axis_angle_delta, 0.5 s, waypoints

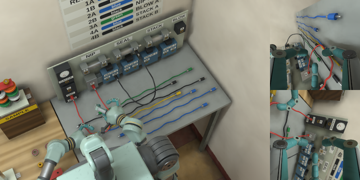R 475 -164 211, 88 23 -42, 47 -23 85, 42, tips 0 -29 132, 25 14 132, -25 14 132. L 424 -97 74, 15 -88 -46, -50 34 -80, 42, tips 0 29 132, 25 -14 132, -25 -15 132. Base. Camera -335 74 1761, 45 -23 -86, -46 -89 -1

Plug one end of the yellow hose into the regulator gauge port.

right position: 0.0 0.0 0.0; gripper: 4.2; thumb: 0.0 0.0 -0.1; index: 0.0 0.0 0.0; middle: 0.0 0.0 0.0
left position: 1.9 4.2 -1.8; rotation: 0.99 0.10 -0.06 38.9; gripper: 4.2; thumb: 0.0 0.1 0.0; index: 0.0 0.0 0.0; middle: 0.0 0.0 0.0
base: 0.0 0.0 0.0
